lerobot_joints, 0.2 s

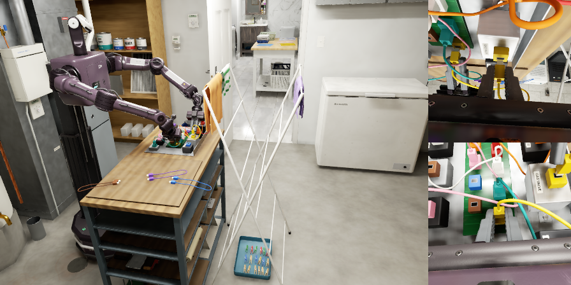R joints 76 13 -112 60 -26 28 -123, 560 81 59, -3 68 -73, 100 4 0, 15. L joints 85 27 -130 48 -11 55 -119, 648 151 97, 3 -70 -71, 100 3 0, 15. Torso joints 809. Base. Camera 1277 -1511 848, -26 87 -43, 96 27 -4
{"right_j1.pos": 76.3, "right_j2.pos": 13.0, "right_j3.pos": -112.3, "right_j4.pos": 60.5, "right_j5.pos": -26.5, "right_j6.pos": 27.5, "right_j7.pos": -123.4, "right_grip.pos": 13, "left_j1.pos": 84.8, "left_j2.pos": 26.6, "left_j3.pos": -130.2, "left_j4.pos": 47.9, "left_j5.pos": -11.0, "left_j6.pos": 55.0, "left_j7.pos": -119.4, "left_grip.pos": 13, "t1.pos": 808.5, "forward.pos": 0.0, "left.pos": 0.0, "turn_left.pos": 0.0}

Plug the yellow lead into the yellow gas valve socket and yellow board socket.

{"right_j1.pos": 76.1, "right_j2.pos": 12.6, "right_j3.pos": -112.4, "right_j4.pos": 59.9, "right_j5.pos": -26.3, "right_j6.pos": 27.5, "right_j7.pos": -123.5, "right_grip.pos": 0, "left_j1.pos": 84.4, "left_j2.pos": 26.4, "left_j3.pos": -130.1, "left_j4.pos": 47.3, "left_j5.pos": -10.8, "left_j6.pos": 55.1, "left_j7.pos": -119.4, "left_grip.pos": 0, "t1.pos": 808.5, "forward.pos": 0.1, "left.pos": -0.2, "turn_left.pos": 0.0}
